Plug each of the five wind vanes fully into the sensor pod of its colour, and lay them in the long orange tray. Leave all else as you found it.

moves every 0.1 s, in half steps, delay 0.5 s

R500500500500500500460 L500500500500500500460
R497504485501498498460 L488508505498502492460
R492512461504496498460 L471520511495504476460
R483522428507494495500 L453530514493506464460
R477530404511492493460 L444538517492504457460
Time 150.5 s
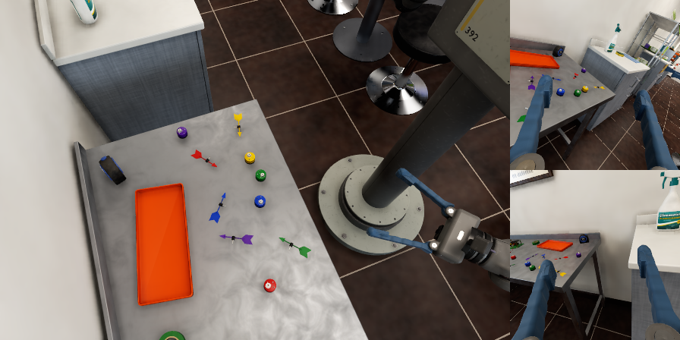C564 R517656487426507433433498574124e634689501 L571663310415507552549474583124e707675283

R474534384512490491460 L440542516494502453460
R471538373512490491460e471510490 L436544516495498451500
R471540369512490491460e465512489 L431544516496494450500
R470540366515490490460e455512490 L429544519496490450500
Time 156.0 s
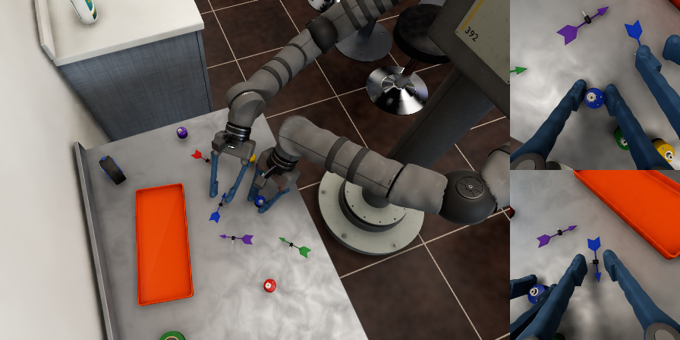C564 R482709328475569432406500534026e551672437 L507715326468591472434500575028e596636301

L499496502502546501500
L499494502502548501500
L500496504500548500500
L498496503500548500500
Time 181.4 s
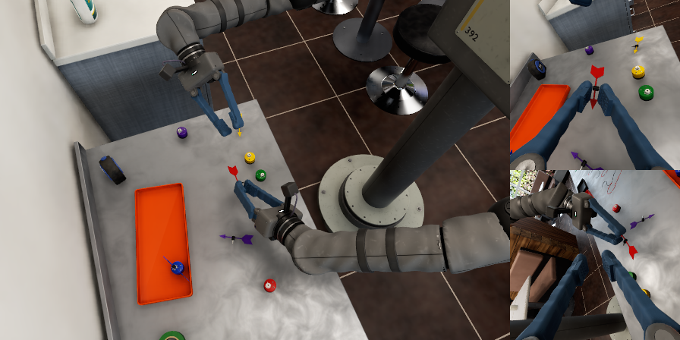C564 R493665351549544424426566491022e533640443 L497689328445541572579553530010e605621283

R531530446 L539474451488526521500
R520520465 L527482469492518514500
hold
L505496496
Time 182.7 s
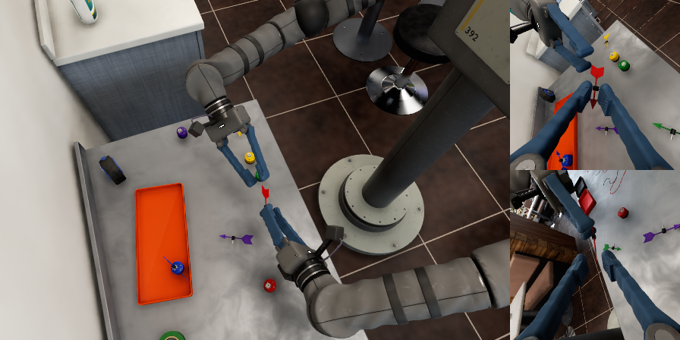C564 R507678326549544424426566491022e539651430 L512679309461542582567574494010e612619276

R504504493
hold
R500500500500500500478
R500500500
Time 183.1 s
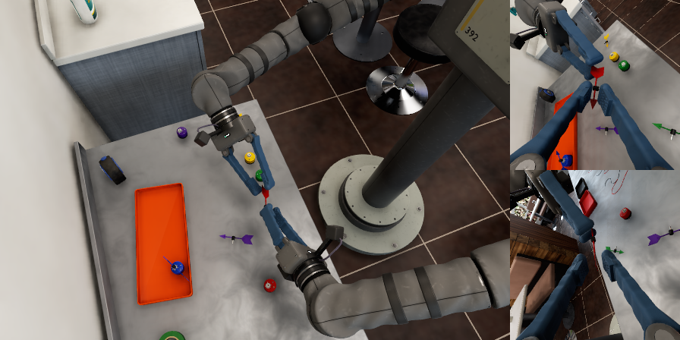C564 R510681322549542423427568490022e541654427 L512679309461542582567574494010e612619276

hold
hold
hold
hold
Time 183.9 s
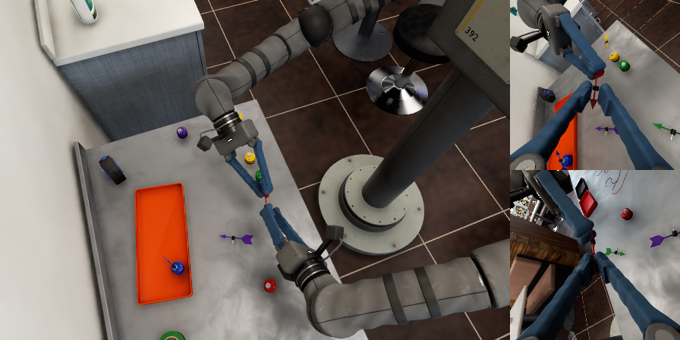C564 R511682320549541423427568490000e542655426 L512679309461542582567574494010e612619276

L501498498
L506494497
R501502498 L514486492
R503508483505508507500 L525476484
R507518467508516514500 L532470477
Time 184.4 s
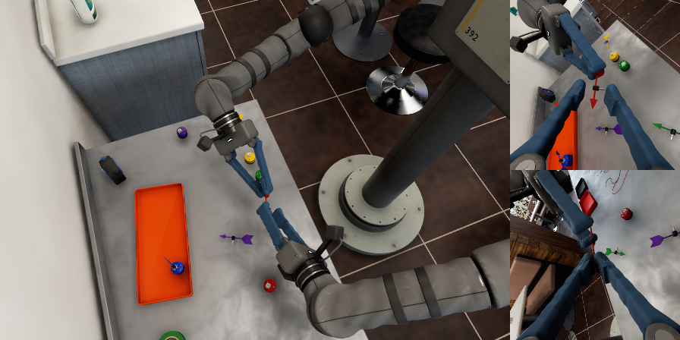C564 R511682320549541423427568490000e542655426 L512679309461542582567574494030e612619276

R510524450512524523500 L526476483
R510528441514528529500 L518484485
R512528435515530529500 L516494477495498501500
R513528433515532529500 L519500455489496507500
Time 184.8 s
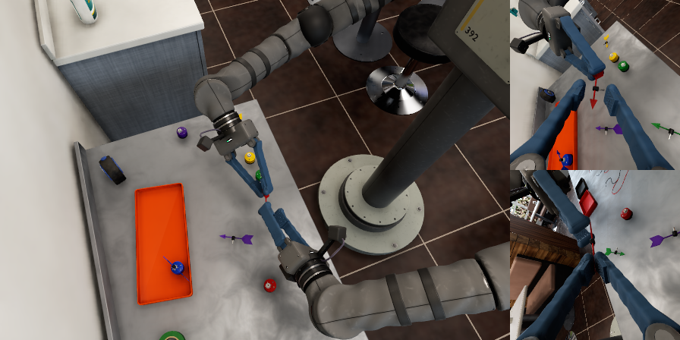C564 R511682320549541423427568490000e542655426 L513677309461542582567574494030e613618275

R513526433514532531500 L513522433479490513500
R512528435514532531500e525522473 L501548418473486519470
R512528435514532531500 L489568411469484522500
R512528435514532531500 L483578408467484522500
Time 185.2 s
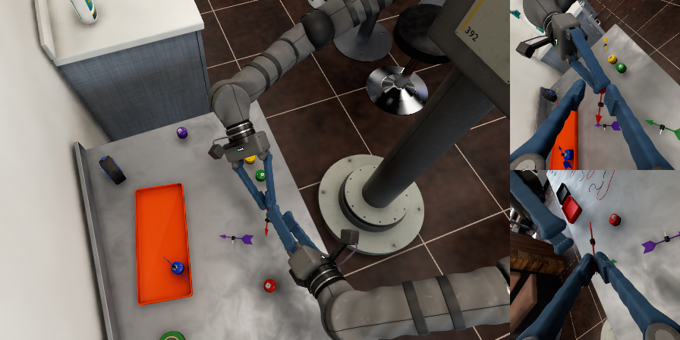C564 R513686312533552421419558505000e544659428 L517674306461542582567574494030e617614271

R512528435516532532500e518496448 L481580408467482522500
R512528435516532532500e515484442 L480578410467482522500e510526494
R512528435516532532500e512470435 L480574415468482521500
R513530436515532529500e504450429 L482568423470484520500
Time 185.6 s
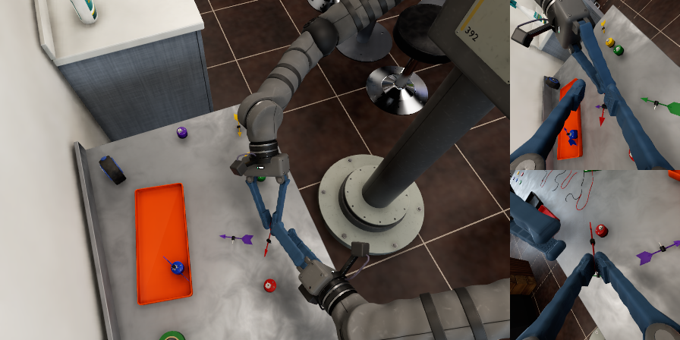C564 R515691301509563423413542524000e547663425 L519678295453547574561578489030e622612267

R513534441515532529500e494418421 L484558436474486517500
R508538449515530529500e493398415 L486546448479488513500
R500538468512524523500e498414430 L491528467486492508500
R494534487508516514500e506448453 L496514484
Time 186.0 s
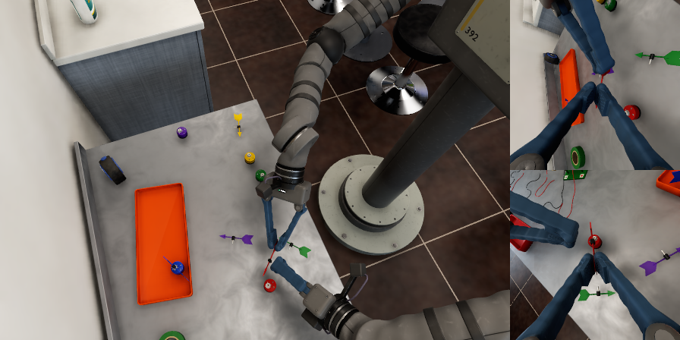C564 R517696291484569430413524543000e551664417 L516691280440553560552583479000e625617266

R495524497e506478478 L499506495
Re503494490
R500506500
R502502501500500500500
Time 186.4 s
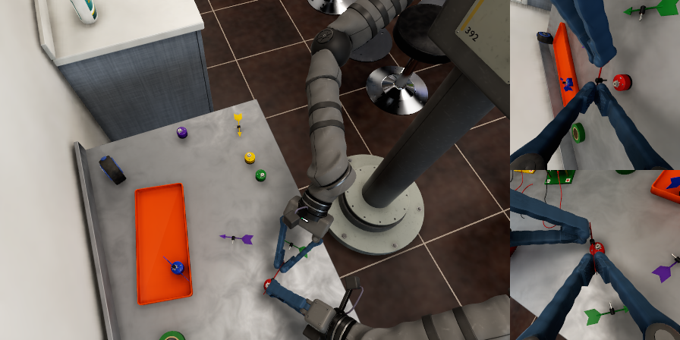C564 R520702281461570440419505559000e551653405 L513700270431554548546584471000e625623266

hold
hold
hold
R496506500
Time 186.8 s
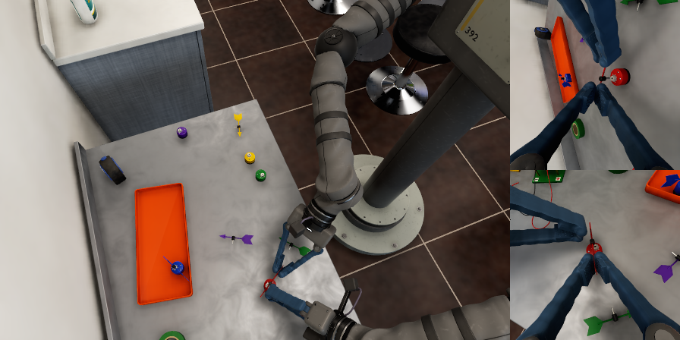C564 R519706280455570444422500563000e552646399 L513701269430555546546584470000e626624266

R494510499500502500500e502492492
R494510499
R497504498
hold
hold
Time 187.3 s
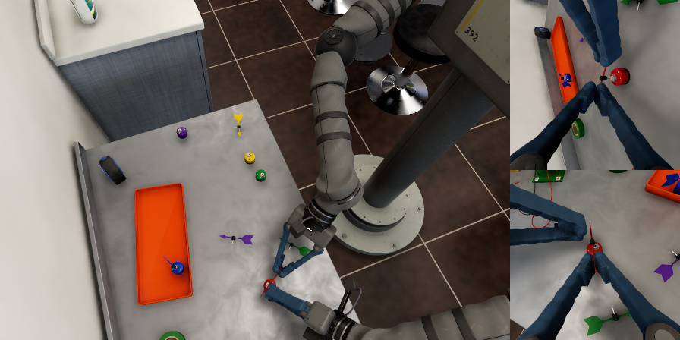C564 R519706280455570444422500563000e552646399 L513701269430555546546584470000e626624265

hold
R500502500
R500504500e500492496
R501506498e499488495
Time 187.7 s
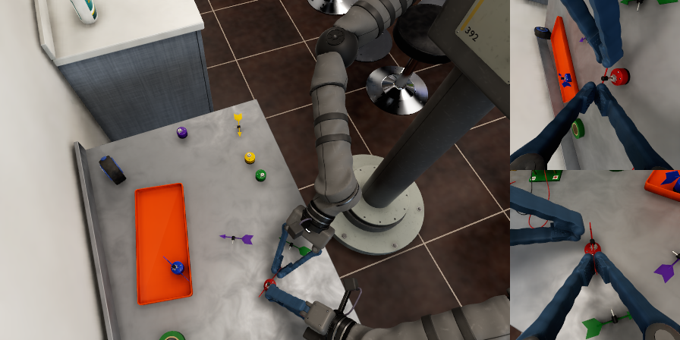C564 R518707280454570444423500564000e552646398 L513701269430555546546584470000e626624265

R501506498e499486493
R500508500e499488495
Re499490495
R499506502
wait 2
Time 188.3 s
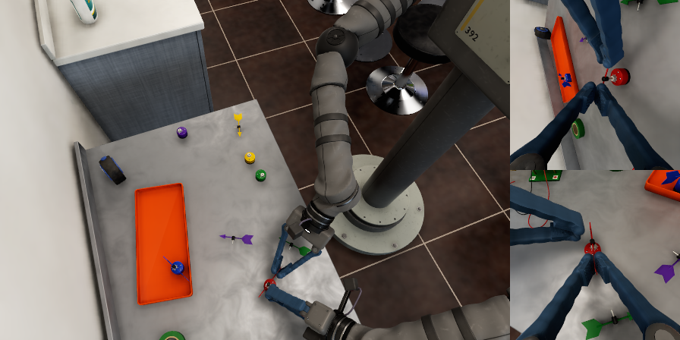C564 R518708279454569444423500564000e552645397 L513701269430555546546584470000e626624265

hold
L494500515
L489502528
L485508535
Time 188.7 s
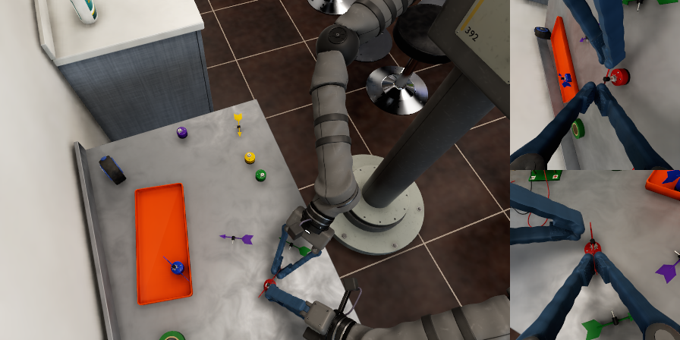C564 R518708279454569444423500563000e552643397 L513701269430555546546584470000e626624266

L488516530
L491520520
L495520509
R500504500 L499518502
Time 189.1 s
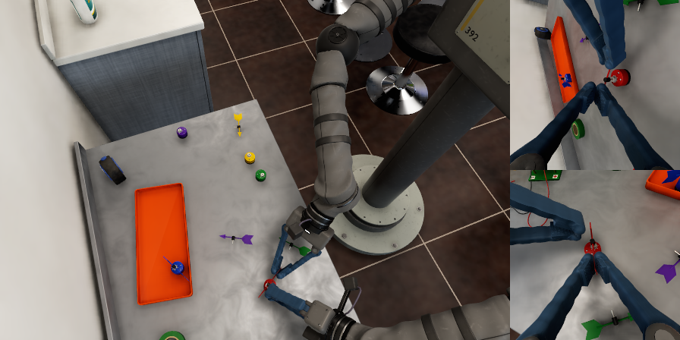C564 R518709279454569444423500563000e552643397 L513701270430555546546584470000e626624266

R500506500e501490494 L502518501
R500508500e500488491 L503518499
R500506500e499486493 L503522499
R500506500e499488493 L503524499
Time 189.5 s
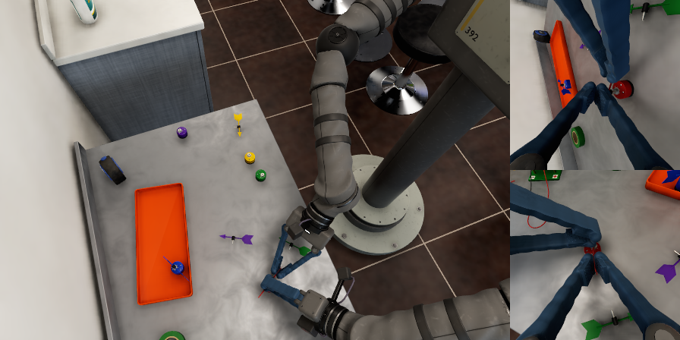C564 R518709279454569444423500563000e552643397 L511704274430555546546584470000e624624267

R500506500e499488495 L503526499
hold
L503518499
L503504499
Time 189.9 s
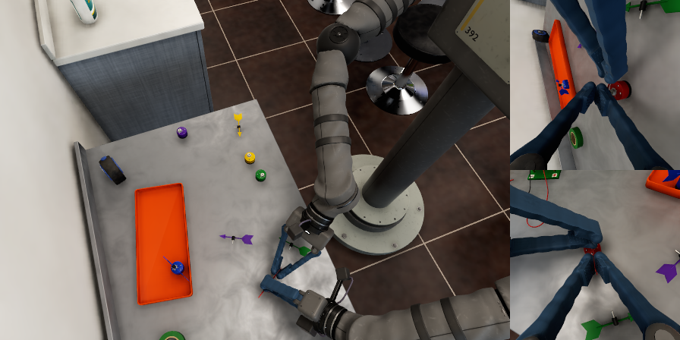C564 R518709279454569444423500563000e552642396 L510705274430554546545584470000e623626267

R500498500 L505486499498500499500
R500488500 L514466492
R499476502e491476500 L529446482
R494466503 L541440473
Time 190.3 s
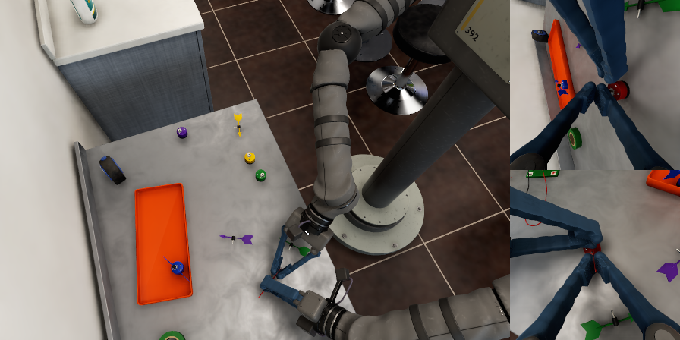C564 R518710279455570445423500564000e552640395 L510706274430554546545584470000e623627268

R487466506 L547444469
R487476506 L536460477
hold
hold
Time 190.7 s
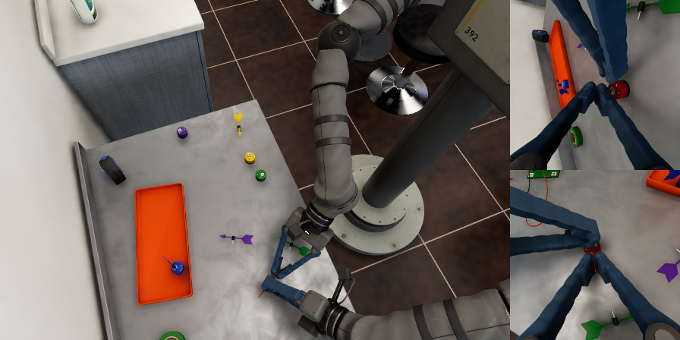C564 R518709279454570444423500563000e551640395 L512703274430554546546584470000e624625267

hold
hold
R484490512500502500500
R466482527500504500500
